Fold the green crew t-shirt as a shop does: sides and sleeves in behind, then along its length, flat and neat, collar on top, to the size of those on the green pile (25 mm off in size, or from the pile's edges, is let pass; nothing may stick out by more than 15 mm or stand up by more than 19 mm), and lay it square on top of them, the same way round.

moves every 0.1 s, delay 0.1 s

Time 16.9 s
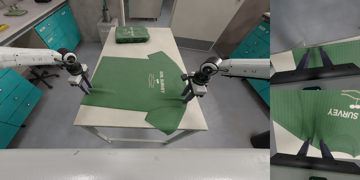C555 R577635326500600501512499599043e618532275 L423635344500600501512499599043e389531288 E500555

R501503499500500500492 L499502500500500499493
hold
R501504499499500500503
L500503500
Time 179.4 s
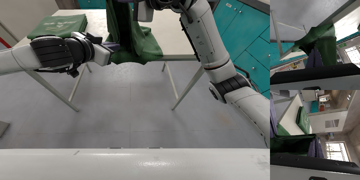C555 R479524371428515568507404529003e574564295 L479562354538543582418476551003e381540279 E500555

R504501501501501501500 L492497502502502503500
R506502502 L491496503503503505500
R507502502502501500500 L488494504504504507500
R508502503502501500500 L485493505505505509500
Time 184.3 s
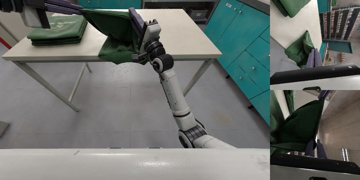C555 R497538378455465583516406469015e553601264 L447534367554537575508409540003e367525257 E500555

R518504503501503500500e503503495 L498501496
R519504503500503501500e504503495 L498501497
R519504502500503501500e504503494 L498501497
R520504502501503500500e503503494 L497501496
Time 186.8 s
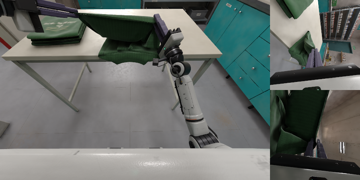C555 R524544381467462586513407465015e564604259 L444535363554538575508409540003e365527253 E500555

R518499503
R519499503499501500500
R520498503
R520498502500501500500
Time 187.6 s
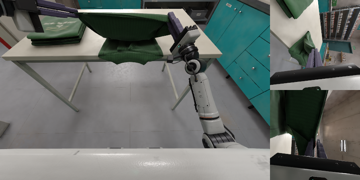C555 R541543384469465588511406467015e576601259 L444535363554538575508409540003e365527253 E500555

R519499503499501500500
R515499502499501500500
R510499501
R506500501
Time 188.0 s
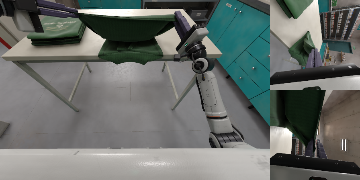C555 R548542385470466589511406467015e582600259 L444535363554538575508409540003e365527253 E500555

R502500500
hold
hold
hold
hold
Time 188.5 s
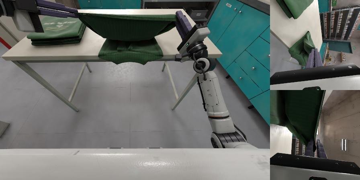C555 R548542384470466589511406467015e582600259 L444535363554538575508409540003e365527253 E500555

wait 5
R498502502500500500485
R497504503
hold
hold
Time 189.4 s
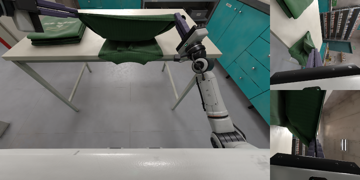C555 R547543385470466589511406467003e582600259 L444535363554538575508409540003e365527253 E500555

hold
hold
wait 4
R499499501498500499500 L499500501
R498497501495501499500 L499499503499499501500
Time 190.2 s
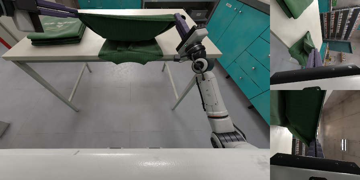C555 R547543385470467589510406469003e581600259 L444535363554538575508409540003e365527253 E500555

R497495501493501498500 L499498505497498502500
R497495502490501497500 L499497507496498503500
R497494502487501496500 L499497508496497504500
R496494502485501495500 L498496509496496504500
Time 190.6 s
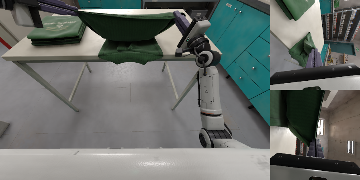C555 R546541386470482594506402483003e570600264 L443534366550544575510411545003e367524257 E500555

R496493502485501495500 L499496510496496505500
R497493502485501496500 L498497511495497505500
R496493501485501496500 L498496511495496504500
R496493501485501495500e497475529 L498496510495496504500
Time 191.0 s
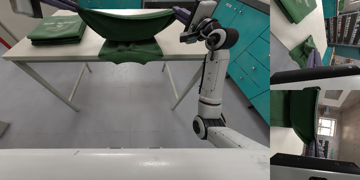C555 R544538387471505596500400506003e567593275 L443532371543553574513416552003e371520264 E500555

R496493501484500495500 L498496510495496504500
R495493501484500495500e507468528 L498496510495496504500
R496493500485501495500e514465526 L498496510496496505500
R497493499485501495500e516462524 L498496509496496505500
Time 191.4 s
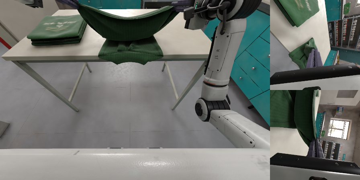C555 R542535387473527592494404526003e568583285 L442530375536560572515420559003e375516269 E500555

R497493499484500495500e514459522 L498497509495496504500
R496493500485500496500e510457520 L499496510495497504500
R496492499485501496500e507456518 L499496510495497505500
R497492499485501495500e505456515 L498496510495496504500
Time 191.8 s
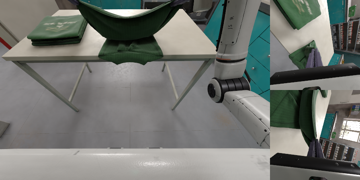C555 R541531387477552582487415551003e574560297 L441529380527568568518427566003e383510276 E500555

R497491498485500495500e502453513 L498495509496496504500
R497492498485500496500e499454510 L498495509496496504500
R498492498487501496500e498459506 L498496508496497504500
R498493498489501497500e498465503 L499497507496497504500
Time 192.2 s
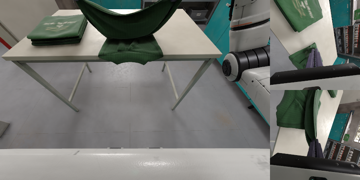C555 R540528386482571569483429568003e574540301 L441527384519574564518433572003e390505281 E500555

R498495499492500498500e498473502 L499498505
R499497500495500498500e498482500 L499498503499499502500e503498501
R499498499498500499500 L499499502e504497502
hold
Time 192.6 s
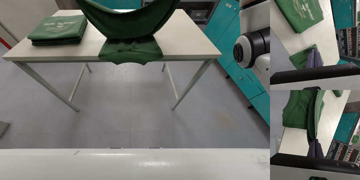C555 R539527386485577562481436574003e574532302 L440527385515576563519435574003e394503283 E500555

hold
hold
hold
R500500501
hold
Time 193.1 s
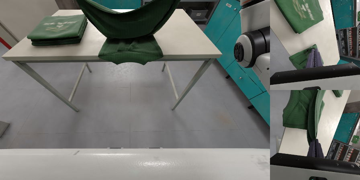C555 R539526386484577562481436574003e574532301 L440526385515576563519435574003e394503283 E500555

hold
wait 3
B501500500
B505500500
B513500500
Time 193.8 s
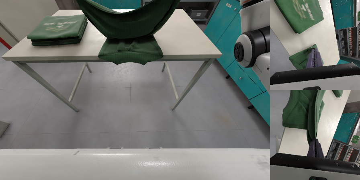C555 R539526386484576562481436574003e574532302 L440526385515576563519435574003e394503283 E500555

B523500501
B533500501
B542500501
B550500501
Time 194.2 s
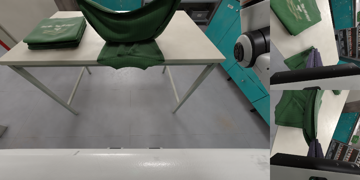C555 R539526386484577562481436574003e574532299 L440526385515576563519435574003e394503281 E500555

B556500502
B560500502
B563500502
B565500502
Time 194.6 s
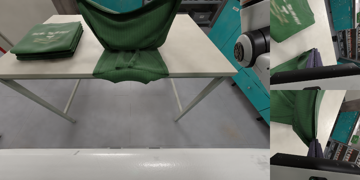C555 R539526386484577562481436574003e574532302 L440526385515576563519435574003e394503283 E500555

B566500502
B565500502
B562500502
B557500501
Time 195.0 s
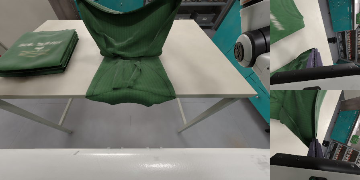C555 R539526386484577562481436574003e574532298 L440526385515576563519435574003e394503280 E500555

B552500501
B545501501
B537501501
B528500501
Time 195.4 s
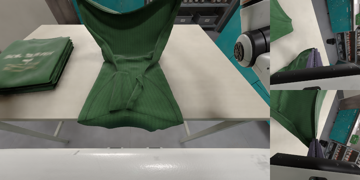C555 R539526386484577562481436574003e574532301 L440527385515576563519436574003e394503283 E500555

B519499501
B509500500
hold
hold
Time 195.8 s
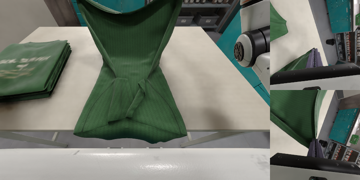C555 R539526386484577562481436574003e574532301 L440526385515576563519435574003e394503283 E500555

hold
R500501500
hold
hold
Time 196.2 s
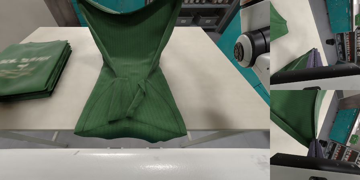C555 R539526386484577562481436574003e574532301 L440526385515576563519435574003e394503283 E500555

hold
hold
hold
hold
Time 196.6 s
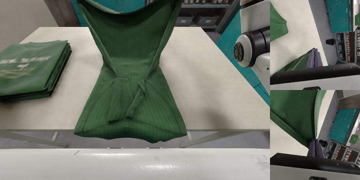C555 R539526386484577562481436574003e574532301 L440526385515576563519435574003e394503283 E500555

hold
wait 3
R501503503500502500500 L499503504
R503507508500503500500e504502498 L498508508
R505513513500503500500e507501498 L497514513500498499500
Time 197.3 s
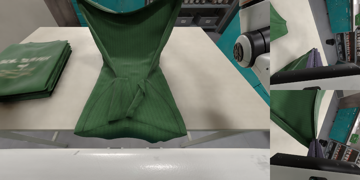C555 R539528388486576563483436575003e574532301 L440528387515576563519435574003e395504284 E500555

R507517516501503500500e509503498 L497517517501497499500
R507520517501503500500e510503497 L497520519501496500500
R506521517501503501500e506505499 L497520520501496500500
R505521517501502501500e500509500 L498521519501497500500
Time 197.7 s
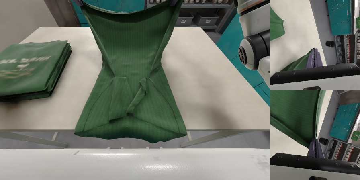C555 R542536395489576564487435575003e577533301 L439536395513576564514435574003e398507288 E500555

R503522517501501500500 L499521518502497500500
R502522516502501500500 L499522517
R502522515 L500522515501499500500
R501523514501502501500 L502521515501498499500
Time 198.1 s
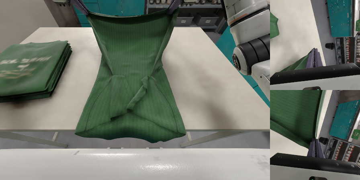C555 R543547402489574566488433574003e576538301 L438547403511575566512434574003e401512291 E500555

R499523513501503502500 L504521514502497498500
R498524513501504504500 L506522513502496496500
R497524512501505505500 L508522512501495495500
R496523511500505505500 L510521511500495495500
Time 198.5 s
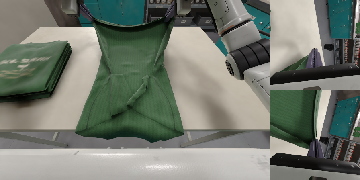C555 R543557408489573567496432573003e575543301 L441557409511573567504432573003e404517295 E500555

R496521510500506505500 L511520510501495495500
R496517507501505505500 L508515507501495495500
R497511504501503503500 L505510504
R499504502500501502500 L503504502500499499500
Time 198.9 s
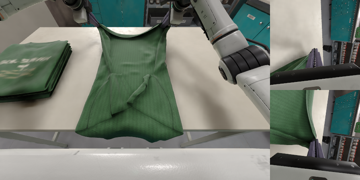C555 R541565411489572569505431573003e573546301 L445563412511572568495432573003e407520297 E500555

L501501500500499499500
L500500500
hold
hold
hold
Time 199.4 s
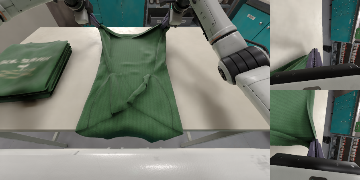C555 R541565412489572568506432573003e573546301 L445564412511572569494432573003e407521297 E500555

hold
hold
R500500500500501500500
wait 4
R499500500500502502500 L502499500500498498500
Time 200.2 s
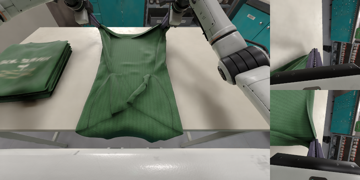C555 R541565411489572569506432573003e573546301 L445564412511572569494432573003e407521297 E500555

R498501500500505505500 L503499501500496496500
R497501500499508507500 L505499501499493493500
R497501501498510509500 L506499501498490491500
R497501501498512511500 L507498502498489490500
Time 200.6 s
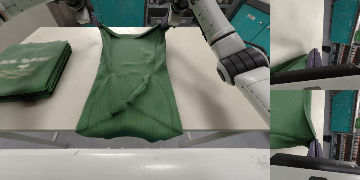C555 R540565412490572569518433572003e571547301 L447563412511572569482434573003e409521298 E500555

R498501501498512512500 L507498502499488489500
R497501501498512512500 L507499501499488488500
R496501501499513512500e498500502 L507499502498488488500
R496502501499513512500e501498502 L507498502498488488500
